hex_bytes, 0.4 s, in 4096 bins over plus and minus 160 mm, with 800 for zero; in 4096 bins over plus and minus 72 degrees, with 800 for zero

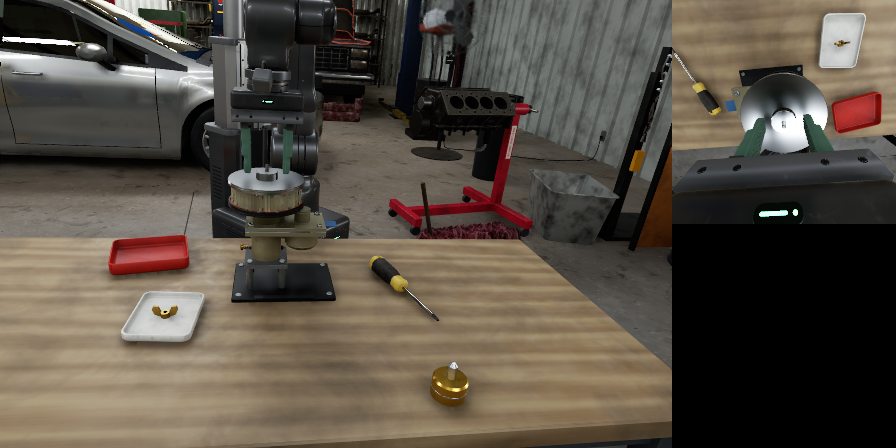R -100 214 743, 0 100 0, -99 0 -14, 52. Base. Camera 439, 3 39 92, 100 -7 0

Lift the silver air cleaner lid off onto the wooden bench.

8017FF8587FD7FD800FFB800800800
